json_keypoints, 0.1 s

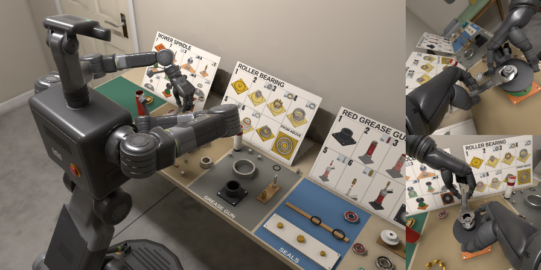R 368 76 115, 33 59 -73, 87 -50 -1, 59, tips 14 -2 125, 15 97 126, 7 45 63, -10 43 56, -22 42 51. L 476 80 146, 1 -1 -100, 5 100 -1, 14, tips 14 -31 124, 24 -61 125, 6 -61 125, -10 -43 56, -22 -42 51. Base. Camera -384 -811 1054, 56 51 -65, 67 -74 0
{"right": {"points": [328.1, 5.1, 203.4, 334.1, 95.6, 115.5, 402.3, 56.7, 115.1], "thumb": [14.2, -2.3, 124.8], "index": [15.3, 97.4, 125.6], "middle": [6.5, 45.1, 62.9], "ring": [-9.8, 43.0, 55.5], "little": [-22.0, 41.6, 50.5]}, "left": {"points": [475.1, 81.4, 266.4, 476.7, 97.4, 146.2, 474.9, 63.0, 146.5], "thumb": [14.3, -31.2, 124.2], "index": [23.6, -60.5, 125.0], "middle": [6.1, -60.7, 125.2], "ring": [-9.9, -43.0, 55.5], "little": [-21.8, -41.8, 50.9]}, "base": [0.0, 0.0, 0.000]}

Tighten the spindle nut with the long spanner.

{"right": {"points": [327.8, 5.2, 203.0, 340.8, 91.7, 115.0, 395.6, 60.4, 114.9], "thumb": [13.1, 22.8, 125.8], "index": [15.8, 74.3, 127.6], "middle": [6.6, 44.4, 62.6], "ring": [-10.0, 42.8, 55.7], "little": [-21.5, 41.6, 50.9]}, "left": {"points": [481.1, 82.7, 266.2, 482.4, 91.5, 146.1, 481.4, 71.6, 146.3], "thumb": [15.3, -54.5, 115.5], "index": [21.7, -50.6, 121.4], "middle": [5.5, -49.8, 120.3], "ring": [-10.0, -43.2, 55.2], "little": [-21.4, -41.7, 51.2]}, "base": [-0.2, 0.0, 0.000]}
